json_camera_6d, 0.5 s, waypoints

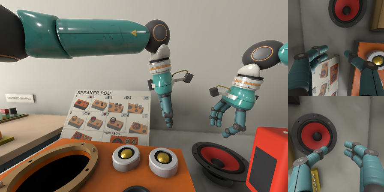R 270 110 336, -17 92 36, 15 -34 93, 40, tips 0 -29 145, 12 28 146, -12 27 146. L 80 69 314, 22 93 30, -13 33 -93, 39, tips 0 29 146, 12 -28 147, -12 -28 147. Base. Camera 293, 0 -99 -15
{"right": {"position": [0.270, 0.110, 0.336], "rotation": [-0.975, -0.209, 0.076, 0.145, -0.337, 0.930], "gripper": 0.040, "thumb": [0.000, -0.029, 0.145], "index": [0.012, 0.028, 0.146], "middle": [-0.012, 0.027, 0.146]}, "left": {"position": [0.080, 0.069, 0.314], "rotation": [0.967, -0.163, -0.195, -0.132, 0.334, -0.933], "gripper": 0.039, "thumb": [0.000, 0.029, 0.146], "index": [0.012, -0.028, 0.147], "middle": [-0.012, -0.028, 0.147]}, "base": [0.000, 0.000, 0.000]}

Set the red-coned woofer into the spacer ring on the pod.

{"right": {"position": [0.270, 0.110, 0.337], "rotation": [-0.975, -0.209, 0.077, 0.145, -0.336, 0.931], "gripper": 0.040, "thumb": [0.000, -0.030, 0.145], "index": [0.012, 0.028, 0.146], "middle": [-0.012, 0.028, 0.146]}, "left": {"position": [0.080, 0.070, 0.314], "rotation": [0.967, -0.164, -0.195, -0.132, 0.335, -0.933], "gripper": 0.040, "thumb": [0.000, 0.029, 0.146], "index": [0.012, -0.028, 0.147], "middle": [-0.012, -0.028, 0.147]}, "base": [0.018, 0.050, -0.229]}
